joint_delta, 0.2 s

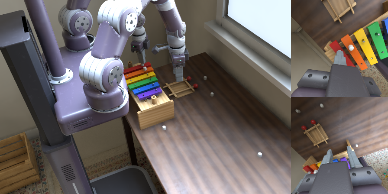R joints -33 42 21 91 0 25 47, 407 34 924, 1 1 -100, -26 -97 -1, 48. L joints 16 31 35 114 -14 -1 -46, 325 263 891, 1 0 -100, -70 -71 -1, 0. Torso joints 789. Base. Camera -45 -948 1743, 22 73 -65, 92 -37 -10

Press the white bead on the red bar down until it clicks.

R500500498498500505500500 L501518508484500494499500 T498 B500500500
